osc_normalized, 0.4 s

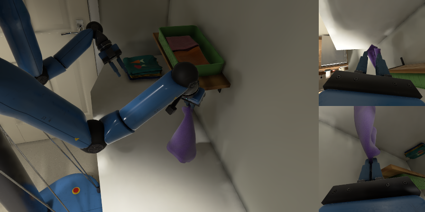R 626 -90 1164, 36 34 -87, -69 73 0, 9. L 424 242 1087, 43 -63 -64, 90 27 34, 26. Base. Camera 304 -658 1759, 24 68 -70, 96 -27 7

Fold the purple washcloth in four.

[-0.231, 0.138, 0.001, 0.195, -0.151, 0.145, 0.89, 0.000, -0.028, -0.165, -0.136, 0.075, -0.100, 0.45, 0.000, 0.000, 0.000]
